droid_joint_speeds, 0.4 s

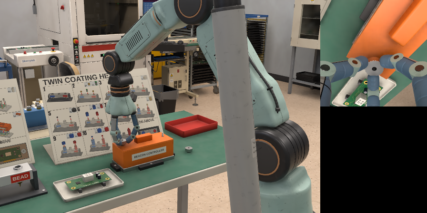R joints -1 18 99 -1 54 -169, 472 8 956, -1 -1 -100, -99 16 0, 20, tips 0 -17 145, 16 9 146, -16 9 146. Torso joints 227. Base. Camera -362 715 1394, 66 -70 -29, -73 -69 0

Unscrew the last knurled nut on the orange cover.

[0.01, 0.00, -0.01, 0.02, 0.02, 1.68, 0.81, 0.000, -0.023, 0.008, 0.039, 0.020, 0.018, -0.038, 0.014, 0.015, 0.000, 0.000, 0.000, 0.000]
